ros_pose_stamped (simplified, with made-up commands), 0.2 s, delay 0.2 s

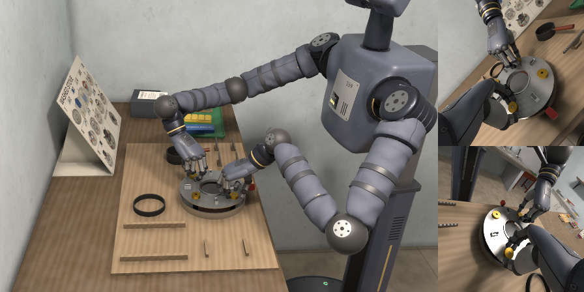R 522 -97 926, 0 0 -100, -58 81 0, 22, tips 15 29 125, 23 65 125, 6 65 125, -10 40 66, -21 39 59. L 426 26 927, 0 -1 -100, -92 39 0, 22, tips 15 -28 124, 24 -65 125, 7 -65 125, -10 -40 65, -21 -39 59. Base. Camera 798 1145 1732, -24 -84 -48, -97 24 5
right_pose: {position: {x: 0.5221, y: -0.0973, z: 0.9263}, orientation: {x: 0.306, y: -0.952, z: -0.002, w: 0.000}}
right_gripper: {position: 0.0216}
right_thumb: {thumb_x: 0.0151, thumb_y: 0.0286, thumb_z: 0.1245}
right_index: {index_x: 0.0234, index_y: 0.0654, index_z: 0.1252}
right_middle: {middle_x: 0.0062, middle_y: 0.0651, middle_z: 0.1251}
right_ring: {ring_x: -0.0095, ring_y: 0.0398, ring_z: 0.0662}
right_little: {little_x: -0.0211, little_y: 0.0387, little_z: 0.0592}
left_pose: {position: {x: 0.4255, y: 0.0263, z: 0.9273}, orientation: {x: 0.553, y: -0.833, z: 0.004, w: 0.004}}
left_gripper: {position: 0.0218}
left_thumb: {thumb_x: 0.0148, thumb_y: -0.0285, thumb_z: 0.1241}
left_index: {index_x: 0.0236, index_y: -0.0653, index_z: 0.1251}
left_middle: {middle_x: 0.0066, middle_y: -0.0654, middle_z: 0.1254}
left_ring: {ring_x: -0.0095, ring_y: -0.0399, ring_z: 0.0654}
left_little: {little_x: -0.0214, little_y: -0.0394, little_z: 0.0590}
base: {forward: 0.0000, left: 0.0000, turn_left: 0.000}

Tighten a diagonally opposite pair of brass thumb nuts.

right_pose: {position: {x: 0.5225, y: -0.0978, z: 0.9265}, orientation: {x: 0.179, y: -0.984, z: 0.003, w: -0.001}}
right_gripper: {position: 0.0028}
right_thumb: {thumb_x: 0.0166, thumb_y: 0.0455, thumb_z: 0.1195}
right_index: {index_x: 0.0225, index_y: 0.0581, index_z: 0.1233}
right_middle: {middle_x: 0.0063, middle_y: 0.0577, middle_z: 0.1226}
right_ring: {ring_x: -0.0095, ring_y: 0.0403, ring_z: 0.0613}
right_little: {little_x: -0.0203, little_y: 0.0403, little_z: 0.0548}
left_pose: {position: {x: 0.4251, y: 0.0261, z: 0.9273}, orientation: {x: 0.453, y: -0.891, z: 0.000, w: 0.001}}
left_gripper: {position: 0.0020}
left_thumb: {thumb_x: 0.0171, thumb_y: -0.0446, thumb_z: 0.1189}
left_index: {index_x: 0.0226, index_y: -0.0573, index_z: 0.1231}
left_middle: {middle_x: 0.0056, middle_y: -0.0571, middle_z: 0.1222}
left_ring: {ring_x: -0.0095, ring_y: -0.0404, ring_z: 0.0610}
left_little: {little_x: -0.0204, little_y: -0.0394, little_z: 0.0560}
